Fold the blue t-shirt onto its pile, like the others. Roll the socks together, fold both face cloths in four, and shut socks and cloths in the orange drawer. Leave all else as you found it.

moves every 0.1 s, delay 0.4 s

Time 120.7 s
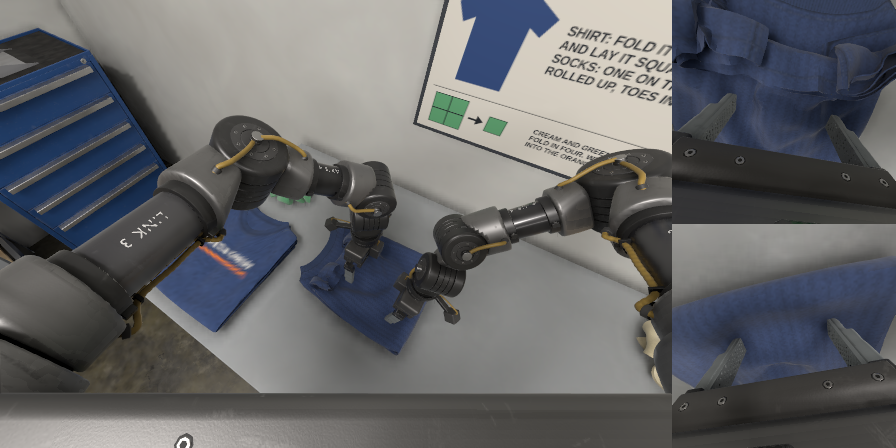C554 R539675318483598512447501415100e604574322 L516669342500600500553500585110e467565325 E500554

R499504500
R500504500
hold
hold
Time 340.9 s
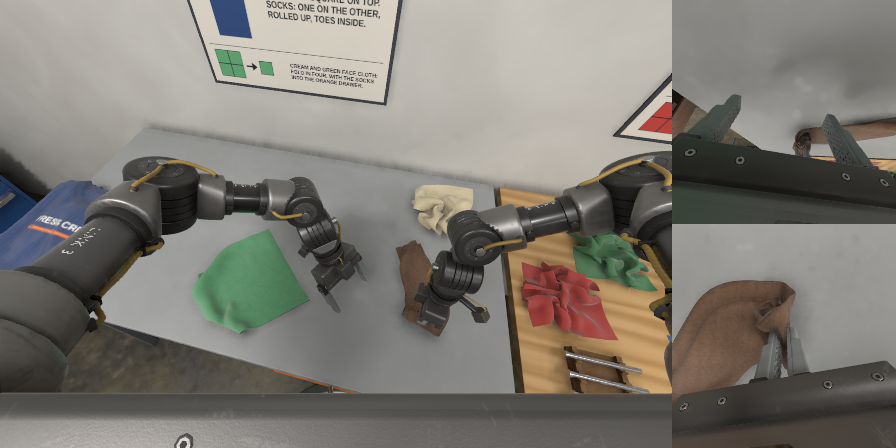C554 R553674307492599489463486408009e610572319 L510670320538586467566499575099e430582326 E500554

R502499510491489501500
R501500510491489500500
R501500511491489500500
R501500511491489500500
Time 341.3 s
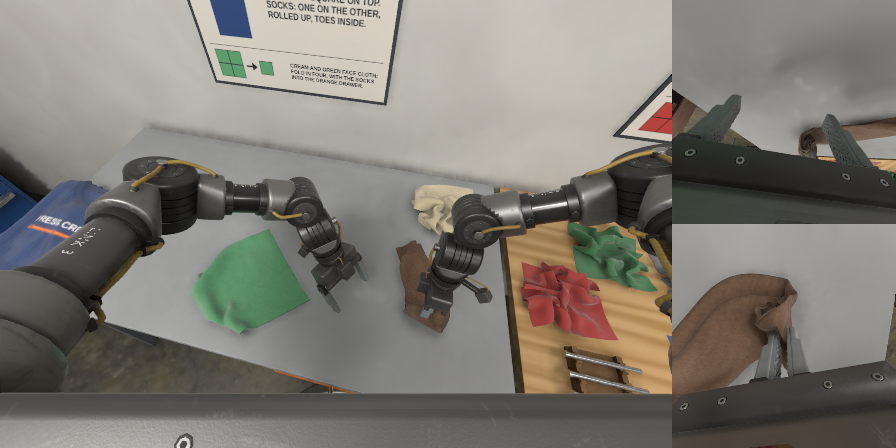C554 R554673310490597478473476407009e610569320 L510670320538586467566499575099e431582325 E500554

R501500510491489500500
R501501509492490500500
R500502509493492499500
R499503509493493499500
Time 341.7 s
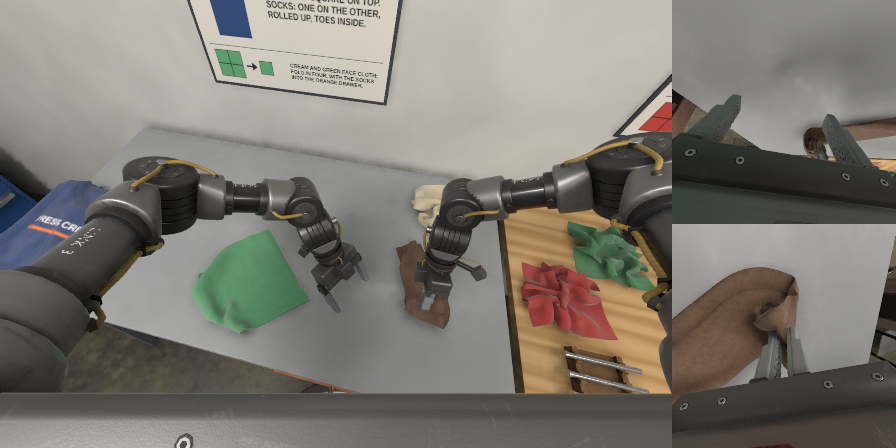C554 R555672315494592462490462408009e603568324 L510671320538586467566499575099e431582325 E500554

R499504508493493499500
R498505507493492499500
R498504507494493499500
R498502505497496499500
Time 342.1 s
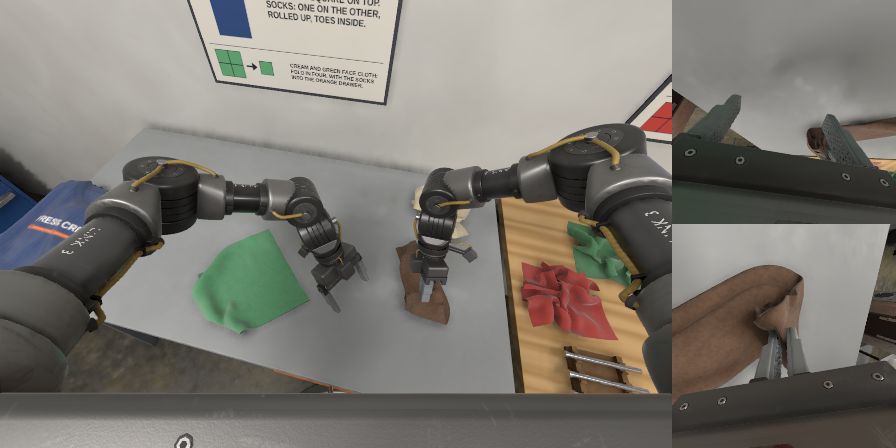C554 R555673320501587451503451413009e591569328 L510670320538586467566499575099e430582325 E500554

R500501501
hold
hold
R500500500
